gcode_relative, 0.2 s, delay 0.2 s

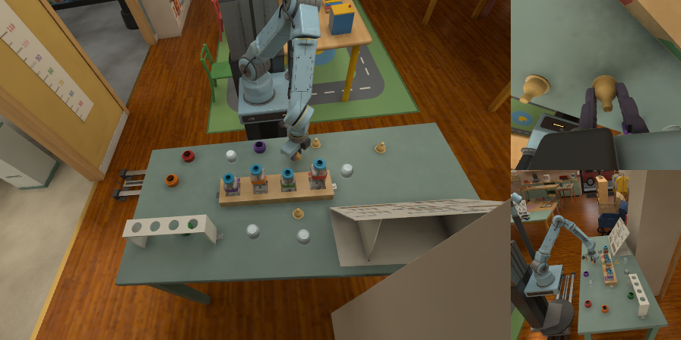R 500 148 39, 0 0 -100, 71 -71 0, 27. Base. Camera 1086 75 806, -56 -10 -82, 2 99 -13

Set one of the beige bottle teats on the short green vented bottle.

G91 G1 X25.3 Y-8.8 Z37.1 A-0.5 B-0.1 C3.2 S22.3
